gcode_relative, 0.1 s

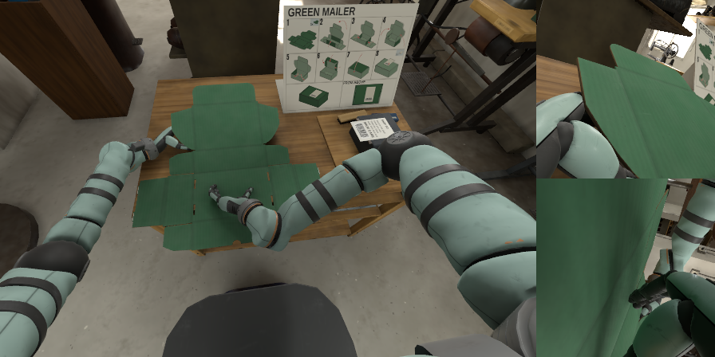R 462 36 7, 82 -7 -56, 13 99 5, 81, tips 7 -11 102, 14 88 104, 3 89 105. L 644 142 25, -10 -94 -32, -99 13 -6, 38, tips 11 -14 105, 18 -65 106, 3 -65 105. Base. Head -8 46. Camera 203 -11 534, 48 -10 -87, -13 -99 4

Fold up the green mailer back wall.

T2 G91 G1 X-4.5 Y-3.3 Z4.3 A0.2 B0.2 C-1.1 S44.8
T2 M100 (thumb) 0.5 2.3 -0.1
T2 M100 (index) 0.0 -1.9 -0.5
T2 M100 (middle) 0.0 -1.9 0.0
